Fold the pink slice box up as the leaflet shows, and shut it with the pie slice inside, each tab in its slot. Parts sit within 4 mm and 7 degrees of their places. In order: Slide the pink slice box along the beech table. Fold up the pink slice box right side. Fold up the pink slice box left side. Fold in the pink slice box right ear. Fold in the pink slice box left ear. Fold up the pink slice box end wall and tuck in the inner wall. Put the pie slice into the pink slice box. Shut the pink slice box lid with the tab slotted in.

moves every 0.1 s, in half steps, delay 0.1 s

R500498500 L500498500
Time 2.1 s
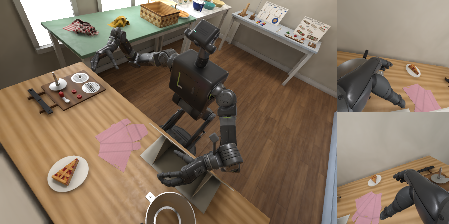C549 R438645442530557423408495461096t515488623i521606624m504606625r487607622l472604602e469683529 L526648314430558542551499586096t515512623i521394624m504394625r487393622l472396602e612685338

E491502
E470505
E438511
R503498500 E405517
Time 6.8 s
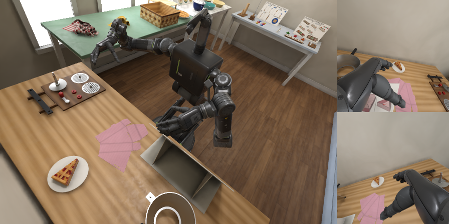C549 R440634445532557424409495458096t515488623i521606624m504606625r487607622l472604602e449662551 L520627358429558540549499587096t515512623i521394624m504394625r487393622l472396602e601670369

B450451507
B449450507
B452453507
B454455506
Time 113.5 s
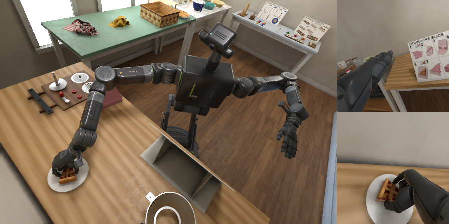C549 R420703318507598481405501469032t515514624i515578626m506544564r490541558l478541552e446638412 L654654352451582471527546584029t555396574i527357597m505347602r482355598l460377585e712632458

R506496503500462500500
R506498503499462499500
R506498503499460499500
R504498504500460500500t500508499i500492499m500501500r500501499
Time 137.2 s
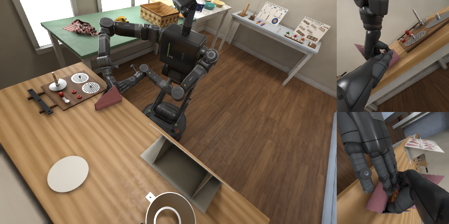C549 R439705447478590462585498447037t516511625i515582626m506545563r490543556l478541551e416639548 L454715471470589465560546566029t555396574i527356597m504347602r482355597l460377585e550691459

R500496500t499489499i500509499 Lm501511511
R500490500t499488499i500509499
R502484501i500510499 Lm501510510
R502478501t498487499i500511499
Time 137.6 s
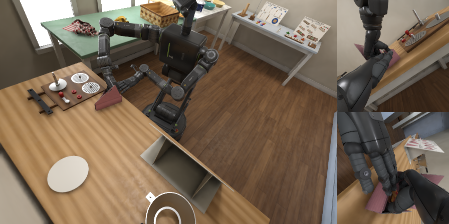C549 R439705447478590462585498447037t516512625i516582626m506545563r490543556l478541551e416639548 L455715471470589465560546566029t555396574i527356597m505347602r482355597l460377585e550691459

R500478500t497487499
Rt496487498i499511498 Lm500510510
Rt497494499i498504499m500499511r500497510l501498509
Rt499506500i499494500m500499510r500497509l501498508
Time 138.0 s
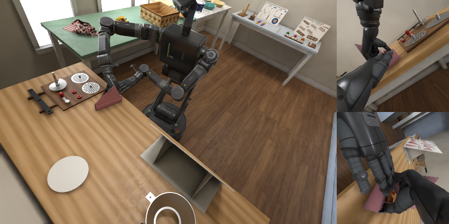C549 R440702447478590462585498447042t517507625i517584626m506545563r490543556l478541551e416638549 L454715471470589465560546566030t555396574i527356597m504347602r482355597l460377585e550691459

Rt499515500i500485499m500500505r500499504l500499504
R501496498t500517499i501485499m500500497r500500497l500500498 Li500499499
R504490502t499496500i499508500m500500502r500500502l500500501
R503480503t500490500i499513500m500500504r500500502l500500502 Li500501500
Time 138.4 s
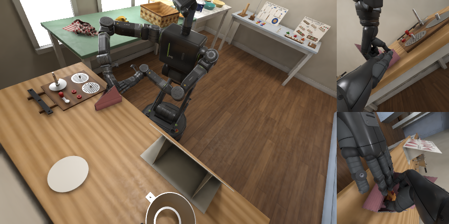C549 R439701447478590462585498447026t515517625i516574625m506544570r490540563l478540557e415638549 L454715471470589466560546566030t555396574i527356596m504347602r482355597l460377585e550691459

R503478503t500489500i499513500r500501503
R502486501t500496500i500503500r500500502l500500501 Lr501515514
Rr500500501
hold
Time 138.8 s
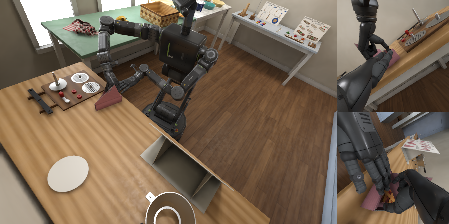C549 R440698448478590462585498447042t515508625i515586626m506544574r490541565l478539559e415637550 L454715471470589466560546566029t555396574i527357597m504347602r482355597l460377585e550691459

hold
Rl501500500 L501498498500500500500m501510510
hold
L502502501
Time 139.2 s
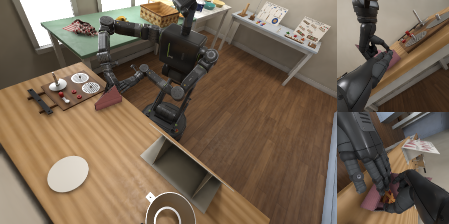C549 R439698448478590462585498447041t515508625i515585626m506544574r490540566l479539559e415637550 L454714470469588463559548564027t555396574i527357596m504351606r482359602l460377585e550691459

Lm501506506r502511509
Ri500501499 Lm501506505
L505506504509500495500m500503502r501509508
R503502497i499501499 L507502505517500490500m500501501r501508507
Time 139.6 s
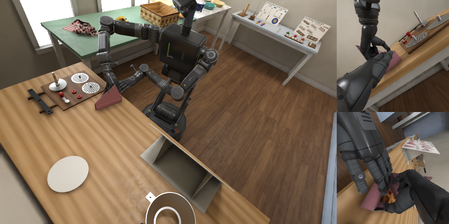C549 R439698448478590462585498447041t515508625i516584625m506544574r490540566l479539559e415637550 L454713470469588463559548565027t555396574i527357596m505352608r483360603l460377585e550690459

R503496497i499502500 L507492505521500487500m500503503r501507506
R504482502 L505474504m500502502r501507506e487484495
R498462506i500503500 L503468503509498495500m500502502r501507506e485476489
R490448509 L502476501m500499499r500503503
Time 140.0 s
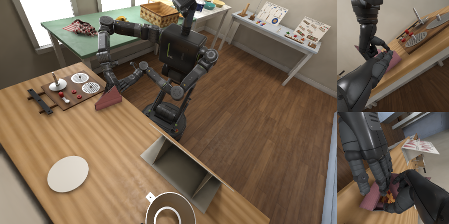C549 R440698447478590462585498447041t515508625i515584625m506544574r490540566l479539559e415637550 L455711471473592470561540568027t555396574i527357596m505352608r483361604l460377585e549689459

R476442516i500500501 L520488504502506501500m500495495r500496496
R460440525 L558498506496518505500m500494494r499492492
R448446531501504498500i500499500 L588500501495528507500r499492492e586512438
R450460538502508496500 L591498488498534506500e601500427
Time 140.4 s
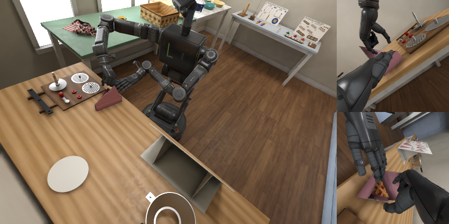C549 R433686451478590462584498447042t515508625i515586626m506544574r490540566l479539559e415635555 L461708472470591472565541564029t555396574i527357596m505348603r483359601l460377585e552688455

R459478548502514490500 L582492473498538504500e609486424
R474496554502522484500 L572490462499540502500r500499499e615472426
R490508556504528480500 L566490454501540503500e619460432
R498514558505530478500 L562488443502538501500e622446435
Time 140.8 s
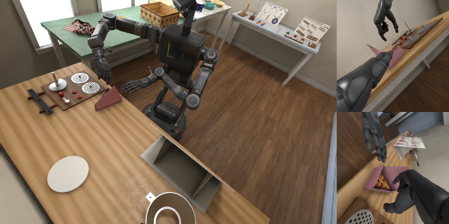C549 R426683460481592466577492437042t515508625i515585625m506544574r490540566l479539559e416635565 L476707467462590480578543545029t555396574i527357596m505347602r482355598l460377585e573686440

R500514558505532478500 L558488437502538501500e620436445
R500514558503532477500 L552488431502540501500e613424456
R499516560504532476500 L543490431504538502500e599420465
R499516560504532476500 L528490432509536504500
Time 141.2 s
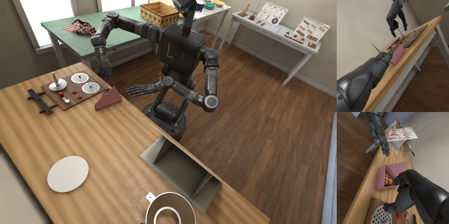C549 R426686472489595471560483422042t515508625i515585625m506544574r490540566l479539559e419637578 L487706455458590491587543522029t555396574i527357596m505347602r482355598l460377585e597674429

R499516560505532478500 L508492438515532506500
R500516558505530478500 L483492446522528509500
R498516558503530477500 L466494451528524511500
R498516558504532476500 L458492455531522513500
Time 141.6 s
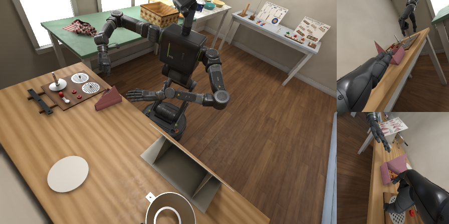C549 R426689484498597475539478411042t515508625i515585625m506544574r490540566l479539559e424639591 L487704444454588511589545508029t555396574i527357596m505347602r482355598l460377585e606659424

R499512549504526480500 L456492454532522511500e411392485
R502506527502514490500 L456492454532522511500e398410497
L458494455530522510500e395448509
R503498499 L456494454530522512500e401490516
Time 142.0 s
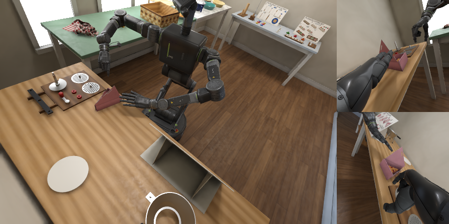C549 R425692492506597476522475406042t515508625i515585625m506544574r490540566l479539559e429640601 L478703436451579536586551506029t555396574i527357596m505347602r482355598l460377585e590640421

L464494466524520510500e424516516
L483498484514512503500
hold
hold
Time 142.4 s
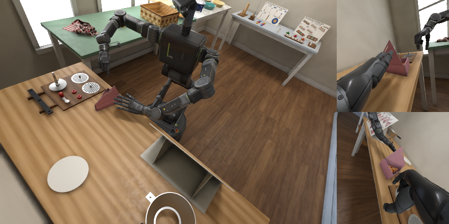C549 R425692492505597476522476406042t515508625i515585625m506544574r490540566l479539559e429640600 L471702431452571552584554503029t555396574i527357596m505347602r482355598l460377585e575640424

hold
L502498501
hold
hold
R502498501
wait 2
Rt503502500i500503500m500500501
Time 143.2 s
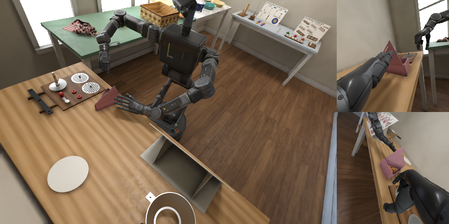C549 R425692492505597476523476406042t515508625i515585625m506544574r490540566l479539559e429640600 L472702431452571551584554504029t555396574i527357596m505347602r482355598l460377585e575639424

Rt527517499i502512499m499501514r500499504l500500501
Rt550541488i505534491m498524543r499504528l500499513
Rt550562470i508546479m497576545r495542553l493517538
Rt522571456i509539477m499605510r493595533l483558539
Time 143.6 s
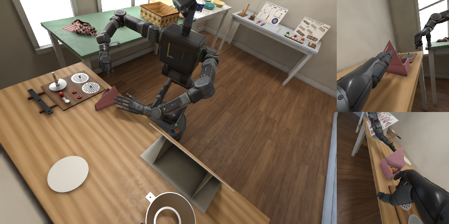C549 R425692492505597476523476406033t556534620i518610621m505554608r490540585l479538568e429640600 L472702431452571551584554504029t555396574i527357596m505347602r482355598l460377585e575639424

Rt492558460i507522483m500582483r494597500l478579511
Rt483533477i504511489l486563487
Rm501509491l497529483
Rt493504498r500505494l502507494
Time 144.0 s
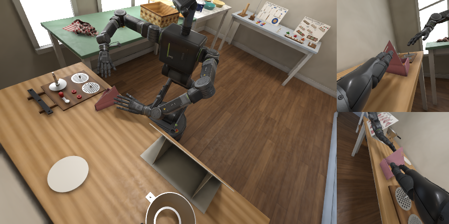C549 R425692492505597476523476406031t560601575i526642598m504652604r483642601l458618590e429640600 L472702431452571551584554504029t555396574i527357596m505347602r482355598l460377585e575639424

R513510490t496502500l501503497 L500498504
R530534469t498500501 L496498509
R546556452t499500500 L492498514e500512500
R545562449 L489498515e498516499
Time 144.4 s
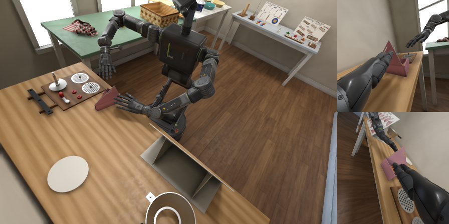C549 R428696488505597476523476406030t555604575i527643596m505653602r483644597l460622585e428640598 L471702432452571551584554504029t555396574i527357596m505347602r482355598l460377585e575640424

R536558461 L489498515
R520548478 L489498515
R510540491 L491496518
R505534498 L491498518
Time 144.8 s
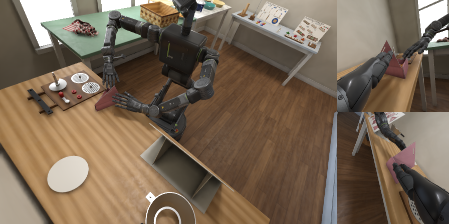C549 R434708481506597477523476406030t555604574i527643596m505653602r483645597l460623585e423640588 L468702435452571551584554504029t555396574i527357596m505347602r482355598l460377585e575641424

R504526500 L487498521
Rm500499502 L481498525494500500500
Rm501498502 L476498527488500497500
Rm501497504 L474496526480502496500i500499500e482490506
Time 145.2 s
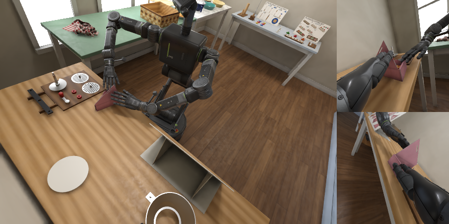C549 R434712481505597475522475406032t555604574i527643596m503658597r483645597l460623585e422641586 L465702439452572550584554502029t555396574i527357596m505347602r482355598l460377585e573642424

Rm502495506 L476500527476502495500e481490505
R502502501m502496505 L477504525473502493500i500501501e475486507
Rm502495506 L480510522473504491500i501500501
Rm502496506 L482512518472504489500
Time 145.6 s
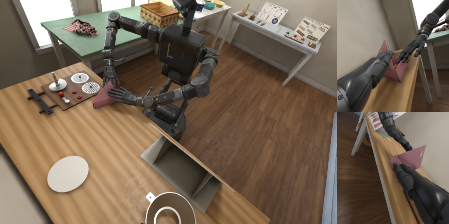C549 R434712481506597475522475406031t555604574i527643596m504655599r483645597l460623585e422641586 L460703443456581538586550493030t555396574i526355595m505347602r482355598l460377585e569640425

R504494502m502496506 L485516515472506484500i501502503m500499498
R503484503m502494507 L488518513469506481500i500502502
R503478503m502495505 L493514508475506481500i500501501m500501500
R503472503m502496505 L498508504486502488500m500501502
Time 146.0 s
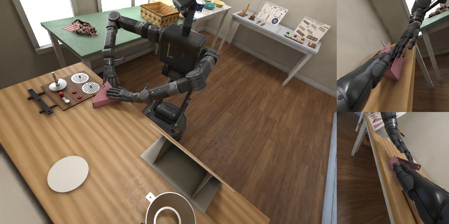C549 R434710481506597476522475406029t555604574i527643596m504652603r483645597l460623585e422641586 L457707445466591523590538482031t555396574i527355596m505345600r482355598l460377585e561633429

R507472509m501497503 Li500503503m500501502
R512474522m499501499 L504498500498500499500m500502503
R506476539m499500499r500499501 L502502501497502497500m499502502
R482468553m499505494r500499502 L500508500490504492500m499502502
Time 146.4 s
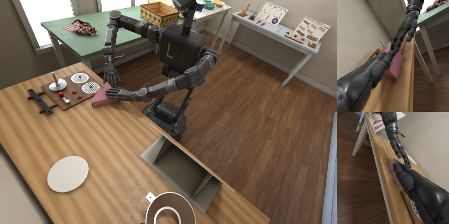C549 R435706484505597477523476406027t555604574i527643596m505648608r483644598l460623585e423640590 L457707445469593520591535480031t555396574i527356596m505345600r482355598l460377585e558629431

R461464559e539506563 L499512502486504488500i499503503m499503503e476484516
R447464560r499501499e539512559 L502516501484504487500m499504505e467478523
R444470557m500504495r499502498 L502516501489504489500i499503503
R441472556 L503512499492504493500i500500501m501504504
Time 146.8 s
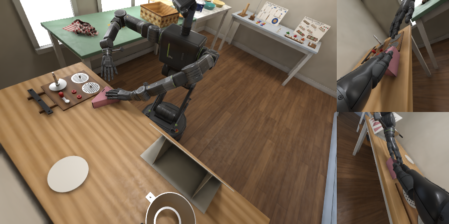C549 R427700495505597476523475406028t555604574i527643596m504650607r482643599l460623585e430641602 L457710445475596512593527475030t555396574i526358598m503345600r482354596l460377585e554627433

R449480546 L502520501496502494500
R470488525 L502524501i500502502m501505506r500502502
L501524503i500503503m501505506e490514504
Lr500504504e486508507
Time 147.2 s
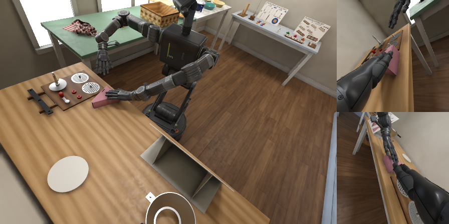C549 R419696503505597476523475406028t555604574i527643596m505650606r482645597l460623585e435642607 L457711444475596510592527473032t555396574i527355595m504343598r482353594l460377585e553626434

L503518503m501507508
Li500504505
Lm501507509r499503504
Li499505506m501508509r499504505
Li499506507m501509510
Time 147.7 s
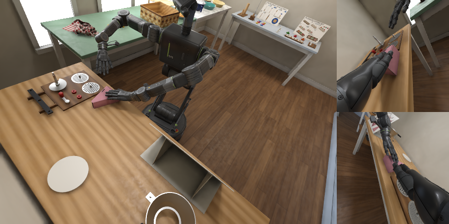C549 R419697503505597476523476406028t555604574i527643596m505650606r482645597l460623585e435642607 L457711444473596510592528473032t555396574i527355594m504343597r483352594l460377585e554629433

Lm501510511r499505506
Li499506507r499505507
R499500497 Lm501510511r499506507
Li499506507m501511511
Lm501511512r499507507
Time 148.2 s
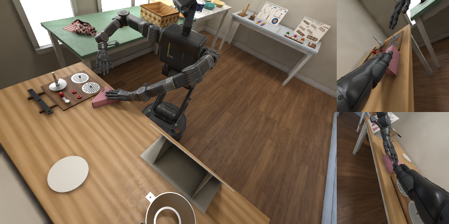C549 R419697503505597476523476406028t555604574i527643596m505650606r482645597l460623585e435642607 L456711444473596510592529473031t555396574i527356596m504345599r482354596l460377585e555629433

hold
Li499505505
Lm501511512
L505520504m501512512r500506507
L506504502
L506486502
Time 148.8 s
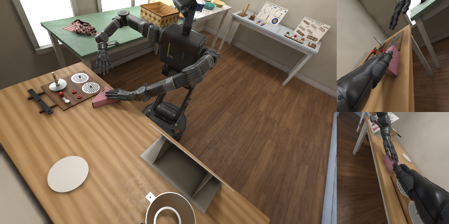C549 R419697503505597476523476406028t555604574i527643596m505650606r482645597l460623585e435642607 L456711444473596510592529473030t555396574i527357597m504346601r482355597l460377585e555629433

L504470502m502511511e484454519
R501498498 L509460499r500505504e493458512
L527454492i500497497m501507507r500499498
L551452482i501496496m500498498r500495495
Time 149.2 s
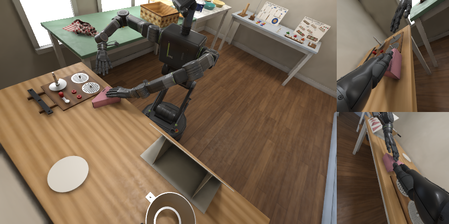C549 R418697503505597476523476406028t555604574i527643596m505650606r482645597l460623585e435642607 L457705444477597510593525473022t555396574i526361602m506356612r482362604l460377585e554623434

L576456473i501496496m499493494r500494494
L593458467m499493493
L601460464m499494493
L601462466m499496495
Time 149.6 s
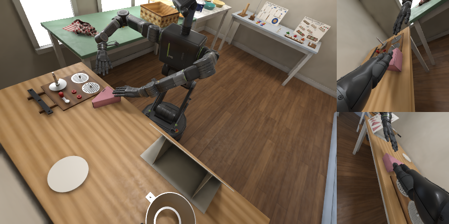C549 R419697503505597476523476406028t555604574i527643596m505650606r482645597l460623585e434642607 L472696439478597510593524473028t555396574i527356597m505350606r482355598l460377585e566613431

L569474479
hold
L504498500
hold
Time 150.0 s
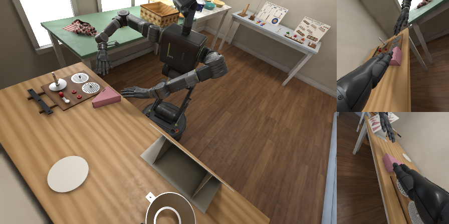C549 R419697503505597476523476406028t555604574i527643596m505650606r482645597l460623585e434642607 L484692435478597510593524473030t555396574i527356597m504347602r482355597l460377585e579608428

R503498499
hold
hold
L503498499
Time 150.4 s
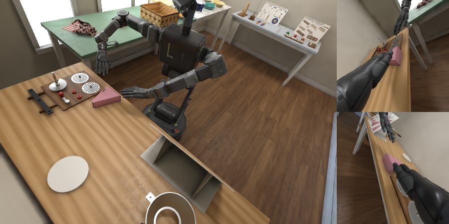C549 R419697503505597476523476406028t555604574i527643596m505650606r482645597l460623585e434642607 L483692435478597510593524473030t555396574i527356597m504347602r482355597l460377585e579608429

hold
hold
L503498499
hold
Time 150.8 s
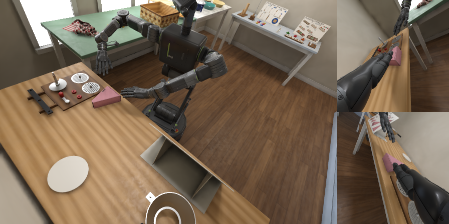C549 R419697503505597476523476406028t555604574i527643596m505650606r482645597l460623585e434642607 L483692435478597510593524473030t555396574i527356597m504347602r482355597l460377585e579608429

hold
hold
hold
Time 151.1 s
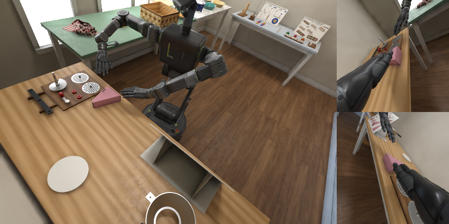C549 R419697503505597476523476406028t555604574i527643596m505650606r482645597l460623585e434642607 L483692435478597510593524473030t555396574i527356597m504347602r482355597l460377585e579608429

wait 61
Rm500500499
hold
Rm500500499
Rm500505494
hold
hold
hold
hold
hold
hold
hold
hold
hold
hold
hold
hold
hold
hold
hold
hold
hold
hold
hold
hold
hold
hold
hold
hold
Rm500500499
hold
Rm500500499
Rm500505494
hold
hold
hold
hold
hold
hold
hold
hold
hold
hold
hold
hold
hold
hold
hold
hold
hold
hold
hold
hold
hold
hold
hold
hold
hold
hold
hold
hold
hold
hold
Rm500500499
hold
Rm500500499
Rm500505494
done
